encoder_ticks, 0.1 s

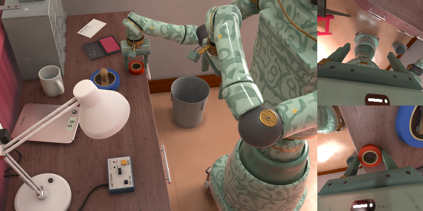R joints 27 23 9 87 143 143 34, 464 -426 23, 0 0 -100, 98 -18 0, 64. L joints 99 12 -74 113 146 -132 151, 347 0 300, 0 0 -100, 0 -100 0, 110. Torso joints 318. Camera 756 678 1061, -22 -63 -75, -95 32 1
2358,2307,2155,3042,3671,3677,2430,64,3174,2180,1210,3336,3713,542,3769,110,318

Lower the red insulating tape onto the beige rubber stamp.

2362,2325,2142,3056,3670,3710,2423,54,3174,2180,1210,3336,3713,542,3770,110,318
